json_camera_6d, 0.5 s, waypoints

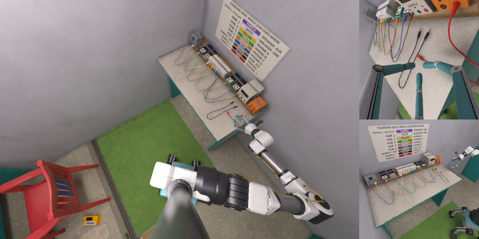R 447 -6 1126, -24 -44 86, 21 84 49, 21, tips 0 -17 199, 15 8 199, -15 9 200. Base. Camera 1142, -1 -36 -93
{"arm": {"position": [0.447, -0.006, 1.126], "rotation": [0.946, -0.304, 0.109, 0.214, 0.843, 0.493], "gripper": 0.021, "thumb": [0.000, -0.017, 0.199], "index": [0.015, 0.008, 0.199], "middle": [-0.015, 0.009, 0.200]}, "base": [0.000, 0.000, 0.000]}

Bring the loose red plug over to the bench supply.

{"arm": {"position": [0.420, -0.056, 1.205], "rotation": [0.944, -0.310, 0.117, 0.217, 0.845, 0.488], "gripper": 0.021, "thumb": [0.000, -0.016, 0.199], "index": [0.014, 0.009, 0.199], "middle": [-0.015, 0.009, 0.200]}, "base": [0.000, 0.000, 0.000]}
